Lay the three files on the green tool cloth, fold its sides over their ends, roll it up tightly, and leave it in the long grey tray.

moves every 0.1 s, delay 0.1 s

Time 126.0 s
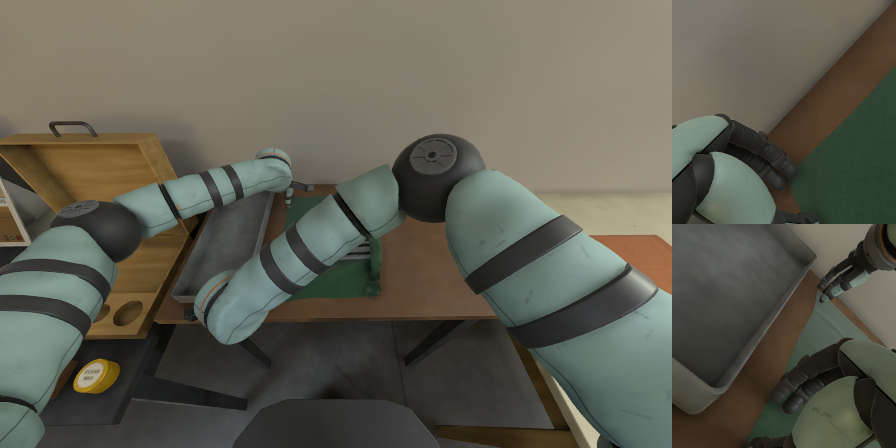C549 R462615305495600504507496600030t512518604i518560605m503561605e526536297 L464615376495600501510501401030t513482605i518440605m503439605e416561299 E500539

R501504500t500505500i500496500m500496500 L501503497t500494500i500505500m500505500
Rt500504500i500496500 Li500505500m500505500
R501504504t500504500i500496500m500496500 L500503499t500495500i500505500m500506500
R501504505i500495500m500496500 L500503498t501498500i500502500m500501500
R501504504t500499500m500496500 L500503498t501492498i500505499m500503499
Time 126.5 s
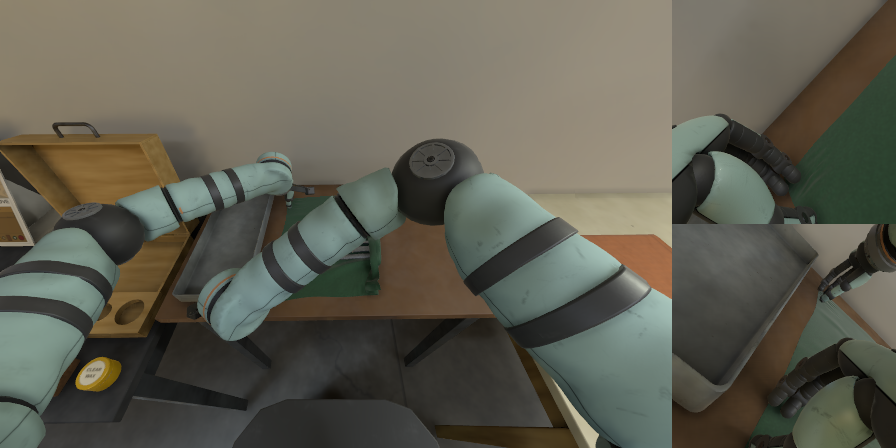C549 R462616307494600504507497600023t512520604i518556605m503556605e526537299 L464616376495600501511502401018t512476605i518445605m503445606e416562301 E500539

R501504504t501503500i500499500m500501500 L500503498t502487496i499508497m500504498
R501504504t501508499i500497499m500499500 L500503498t502487496i499508497m500505498
R501504503t502515497i499494498m500498499 L500502498
R501504503t502516497i499493498m500496499 L500500497
R501503503t501512497 L500500497i500502500
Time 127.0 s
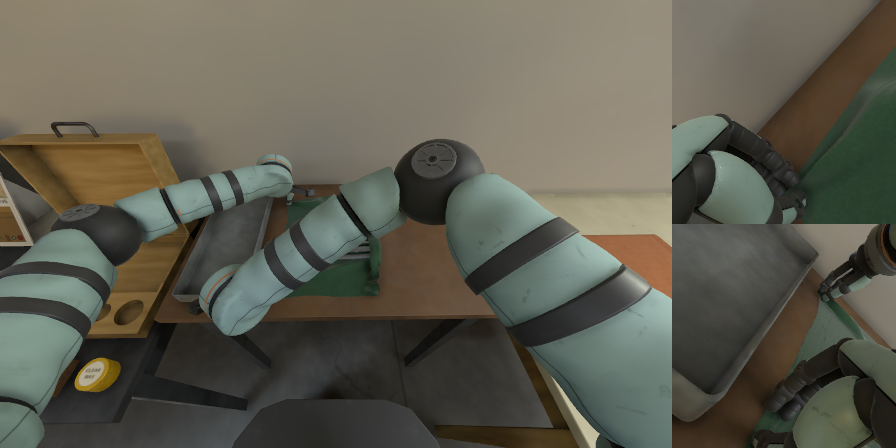C549 R462616308494600503507497600012t513527603i517549604m504553604e526537298 L464616374495600501511502401001t514465601i517453603m503450603e415562300 E500539

R501502502i500497499m500498500 L500500497
R501501501t500503499i500498499 L501500496t500496499i500503500m500501500
Ri500498500m500499501
R501500500t500504500i500497500 Li500504499m500501500
R502498500t500504499m500499501 L501498498t501495499m500502500
